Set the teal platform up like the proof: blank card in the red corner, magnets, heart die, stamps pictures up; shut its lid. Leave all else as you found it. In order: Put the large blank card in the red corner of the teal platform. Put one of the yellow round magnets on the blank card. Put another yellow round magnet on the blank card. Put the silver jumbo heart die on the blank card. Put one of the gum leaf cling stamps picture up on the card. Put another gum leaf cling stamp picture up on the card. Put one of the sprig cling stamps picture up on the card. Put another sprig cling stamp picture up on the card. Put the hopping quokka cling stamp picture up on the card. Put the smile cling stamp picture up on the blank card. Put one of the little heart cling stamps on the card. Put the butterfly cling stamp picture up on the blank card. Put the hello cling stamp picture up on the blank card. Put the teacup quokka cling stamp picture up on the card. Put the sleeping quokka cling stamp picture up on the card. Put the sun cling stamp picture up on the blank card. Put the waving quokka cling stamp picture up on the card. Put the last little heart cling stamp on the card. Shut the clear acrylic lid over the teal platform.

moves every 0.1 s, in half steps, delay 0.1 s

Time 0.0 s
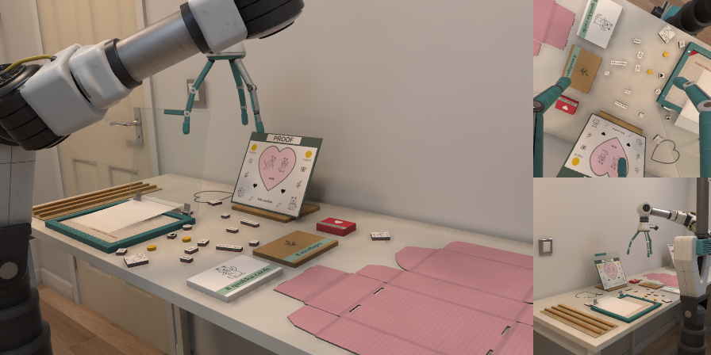C514 R478536515500600500432500574175t500404700i583548700m417548700e496478429

R497498500
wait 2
R497500500e500498494
Re500494494
Re501488493
hold
Re501482493
Re500480492
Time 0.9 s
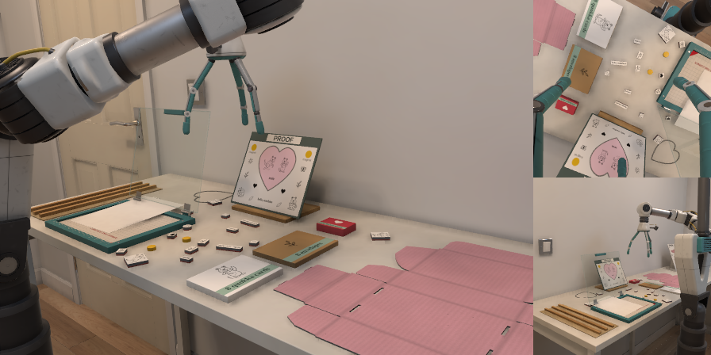C514 R478536515500600500432500574175t500404700i583548700m417548700e495476429

Re498474490
Re500474492
Re500472492
Re501470493
Re501468493
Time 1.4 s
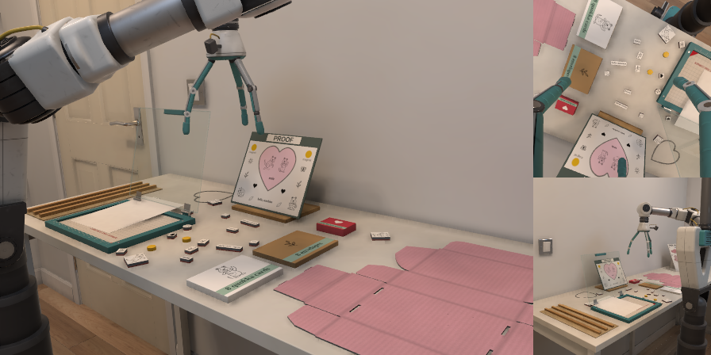C514 R478536515500600500432500574175t500404700i583548700m417548700e495469428

Re501468493
Re503470494
Re503470494
Re503468494
Re503468494
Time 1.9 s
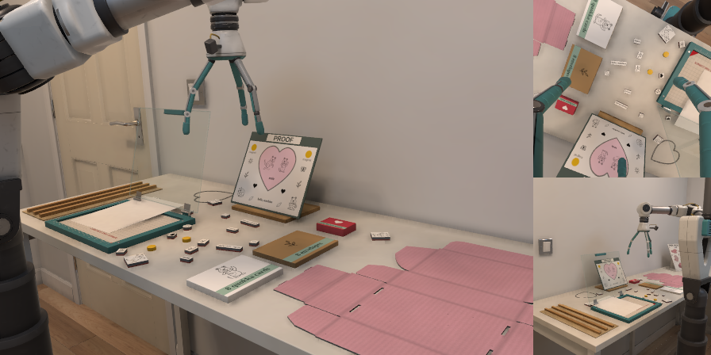C514 R478536515500600500432500574175t500404700i583548700m417548700e495464428

Re503470497
Re503470497
Re503472497
Re503472497
Re504474498
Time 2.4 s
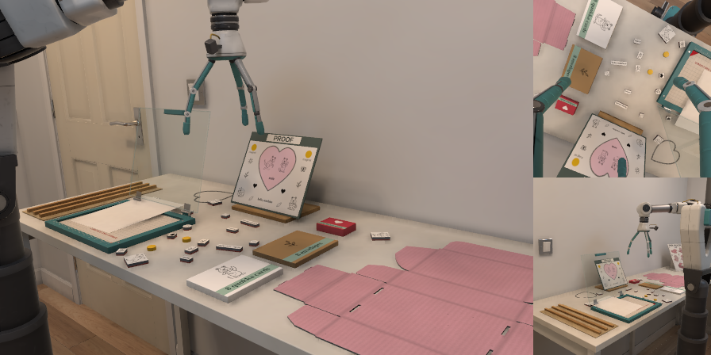C514 R478536515500600500432500574175t500404700i583548700m417548700e496456428

Re504470498
R494496500e504468498
Re504470498
Re504474498
hold
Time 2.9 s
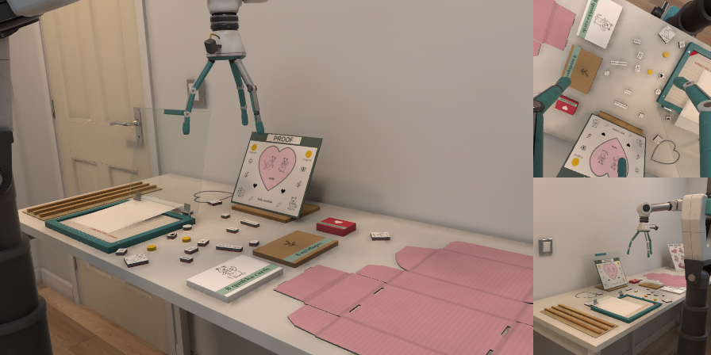C514 R477536515500600500432500574175t500404700i583548700m417548700e497449430

Re503486497
R497496500
Re501488496
R497496500
hold
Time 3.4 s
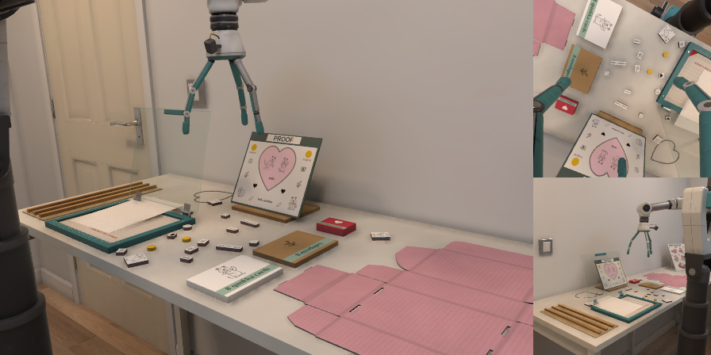C514 R478536515500600500432500574175t500404700i583548700m417548700e497446430

hold
hold
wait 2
R499496499 B500500501
R500498497 B500500502
R501498493500502500500 B499500503
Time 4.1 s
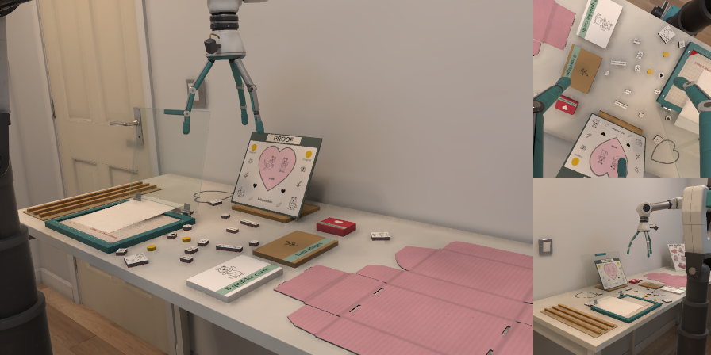C514 R478536515500600500432500573175t500404700i583548700m417548700e497446430

R502498491 B499501504
R504496490500504500500 B499501506
R505496488 B499501507
R508498488500504500500 B498501508
R509498484500504500500 B498501509
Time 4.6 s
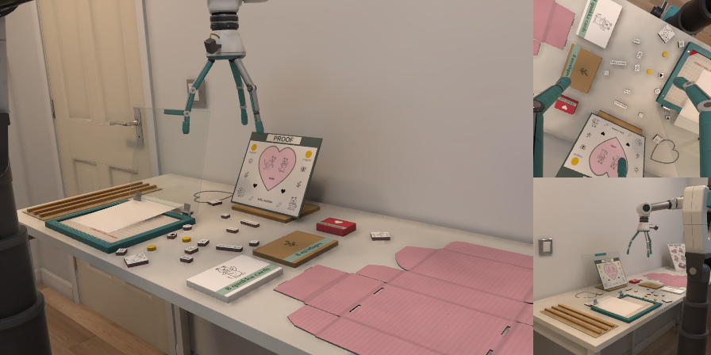C514 R477536515499600500432500573175t500404700i583548700m417548700e497446430

R509498481500506500500 B498501510
R510496480 B498501510
R512498478499506499500 B498501511
R513496477500506497500 B498502513
R514498475499508499500 B498502514
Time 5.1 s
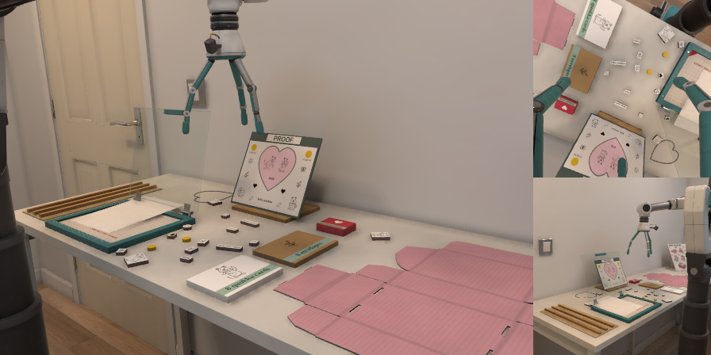C514 R477536515500600500432500573175t500404700i583548700m417548700e497447430

R516498474500508500500 B497502515
R517498472500508500500 B497502515
R518496468500508500500 B497502516
R519496466500508500500 B497502517
R522498466500508500500 B496502519
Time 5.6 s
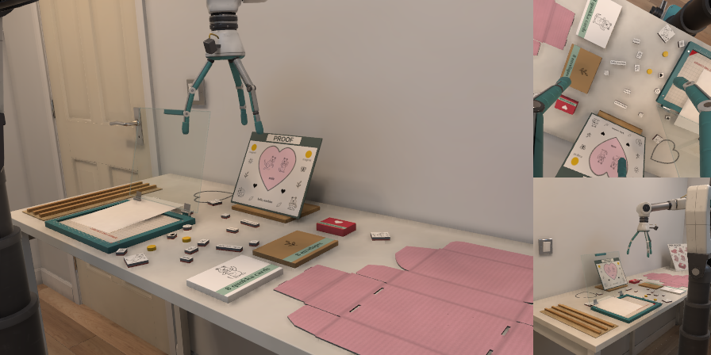C514 R477536515500600500432500573175t500404700i583548700m417548700e497448430

R524498465500508500500 B496502519
R523498462500510500500 B496502520
R523496462500510500500e494504449 B496502520
R525498460499512499500 B496503521
R526496459500512497500 B496503522
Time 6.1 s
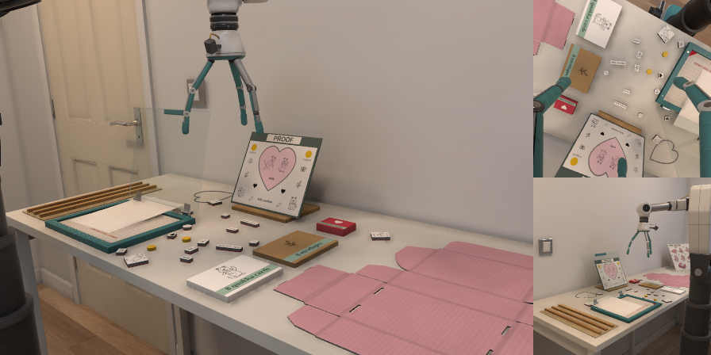C514 R477536515499600500432500573175t500404700i583548700m417548700e497450430

R526498456499512499500 B496503523
R526496456500512500500 B496502523
R527498455500512500500 B496503523
R529498453500512500500 B495503524
R530498452500512500500 B495503525
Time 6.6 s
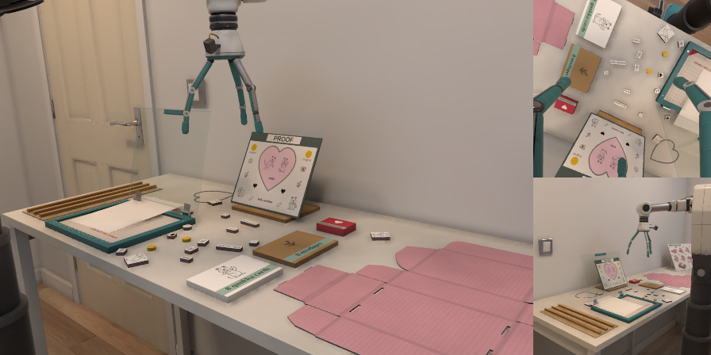C514 R477536515500600500432500574175t500404700i583548700m417548700e496452429

R530496452500512500500 B495503525
R531496450500512500500 B495503525
R531498450499512499500 B495503525
R530498449499512499500 B495503526
R531498450500514500500 B495503526
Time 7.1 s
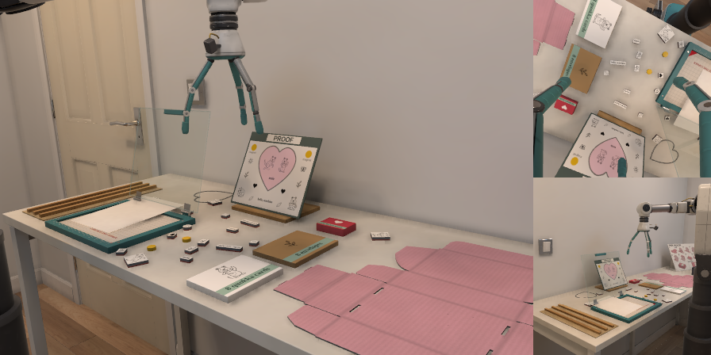C514 R477536515500600500432500573175t500404700i583548700m417548700e495456429

R531498450500514500500 B495503527
R533496449500514500500 B495503527
R534498447499514499500 B495503527
R533498449499514499500 B495503526
R531498447500514500500 B495503527
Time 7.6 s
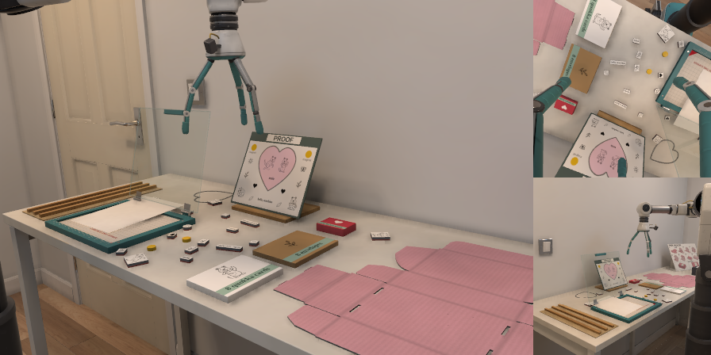C514 R477536515500600500432500574175t500404700i583548700m417548700e494461428

R531496447501514499500 B495503527
R533496446500514500500 B495503527
R533496446499512499500 B495503526
R533498449500512500500 B495503526
R533498449500512500500 B495503526
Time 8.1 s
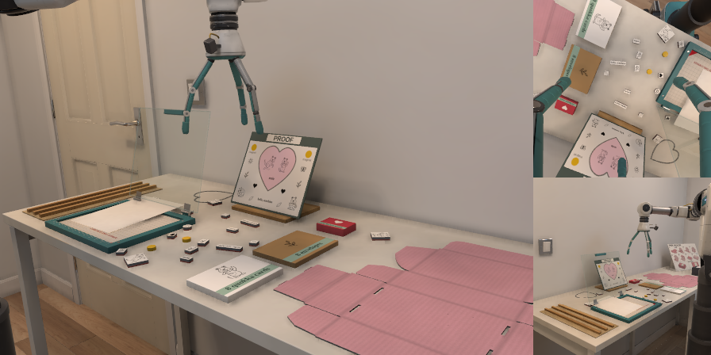C514 R477536515500600500432500573175t500404700i583548700m417548700e492466427

R531498450500514500500e480536442 B495503526
R531498450499514499500e481536443 B495503526
R531498450499514499500e481532443 B495503526
R529498450499512499500e481526443 B495503525
R529498450500512500500e480526444 B495503524
